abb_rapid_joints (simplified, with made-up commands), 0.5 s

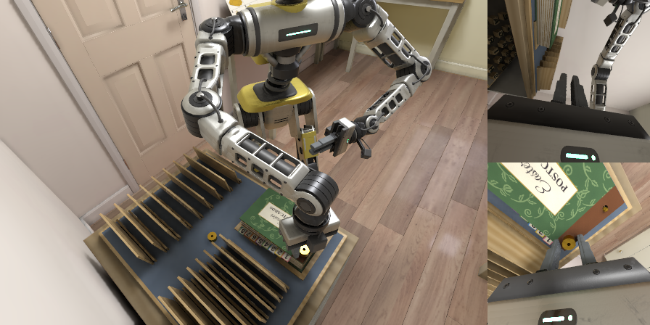R joints 80 22 -90 57 -96 81 -147, 574 -172 77, 0 0 -100, -3 100 0, 33. L joints 26 48 -73 116 -2 17 -46, 320 -21 123, 22 -97 2, 6 4 100, 10. Torso joints 386. Base. Camera 804 -340 642, -69 14 -71, 28 96 -7
T_ROB_R: MoveAbsJ [79.9,22.4,-90.2,56.6,-95.6,81.4,-147.2], v10, fine, tool0;
T_ROB_R: g_MoveTo 33.1;
T_ROB_L: MoveAbsJ [26.1,48.2,-72.7,115.5,-2.3,16.8,-45.6], v10, fine, tool0;
T_ROB_L: g_MoveTo 9.9;
Set_torso [386.5];
Set_base [0.0,0.0,0.0];

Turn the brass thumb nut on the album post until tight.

T_ROB_R: MoveAbsJ [80.1,22.4,-90.5,56.6,-95.3,81.2,-165.2], v10, fine, tool0;
T_ROB_R: g_MoveTo 0.1;
